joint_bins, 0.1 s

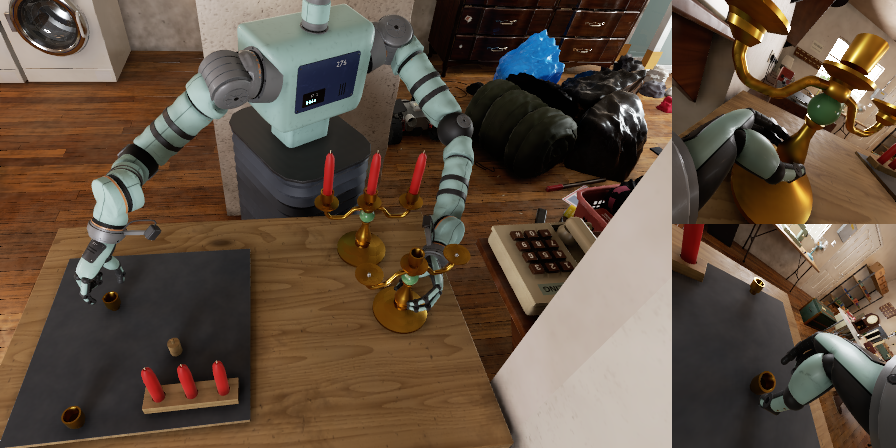R joints -18 42 47 118 64 -116 85, 243 -637 73, 1 0 -100, 32 -95 0, 33, tips 13 7 104, 13 69 105, 5 36 62. L joints 69 18 -79 56 31 13 114, 584 -138 51, -14 -95 -26, -99 15 1, 32, tips 13 -15 104, 18 -59 105, 3 -60 105. Torso joints 257. Base. Camera 884 -623 790, -53 47 -71, 61 79 7

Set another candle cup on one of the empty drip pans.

128 126 125 126 122 134 125 90 128 127 128 128 127 128 128 128 128 128 128 128 128 128 128 128 53 128 128 128 128 128 128 128 128 128 128 128 128 128
